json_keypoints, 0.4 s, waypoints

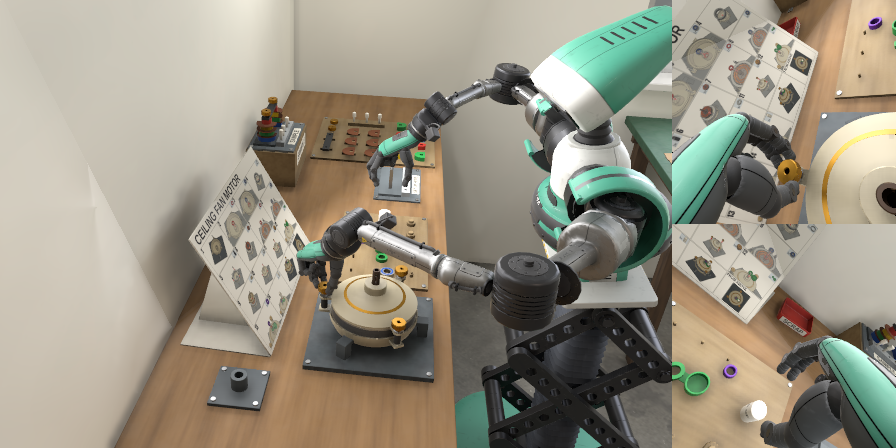R 448 -215 150, 0 1 -100, 100 1 0, 56, tips 15 11 124, 24 82 125, 7 82 126, -10 40 66, -21 39 60. L 567 184 105, -1 2 -100, -64 76 2, 19, tips 14 -30 124, 24 -64 125, 6 -63 125, -10 -40 61, -21 -40 55. Base. Camera 455 1283 926, 7 -85 -52, -99 -10 3
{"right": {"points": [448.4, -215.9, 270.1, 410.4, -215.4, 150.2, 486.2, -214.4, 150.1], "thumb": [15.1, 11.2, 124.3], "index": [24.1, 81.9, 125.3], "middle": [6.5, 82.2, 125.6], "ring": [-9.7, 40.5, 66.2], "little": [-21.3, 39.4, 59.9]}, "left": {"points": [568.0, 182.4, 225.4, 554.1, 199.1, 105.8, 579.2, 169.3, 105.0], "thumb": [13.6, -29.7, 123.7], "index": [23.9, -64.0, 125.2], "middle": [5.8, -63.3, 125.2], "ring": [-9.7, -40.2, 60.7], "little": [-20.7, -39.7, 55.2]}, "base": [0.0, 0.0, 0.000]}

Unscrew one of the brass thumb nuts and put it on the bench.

{"right": {"points": [447.9, -215.8, 270.5, 409.9, -215.3, 150.5, 485.9, -214.4, 150.5], "thumb": [15.1, 11.3, 124.3], "index": [24.1, 81.5, 125.2], "ring": [-9.7, 40.5, 65.6], "little": [-21.2, 39.4, 60.0]}, "left": {"points": [566.3, 181.8, 226.1, 553.3, 184.7, 106.2, 577.4, 181.0, 106.0], "thumb": [18.6, -46.7, 118.6], "index": [22.5, -54.3, 122.4], "middle": [5.6, -53.9, 121.9], "ring": [-9.7, -41.1, 57.4], "little": [-20.9, -40.3, 52.9]}, "base": [-0.1, -0.1, 0.000]}
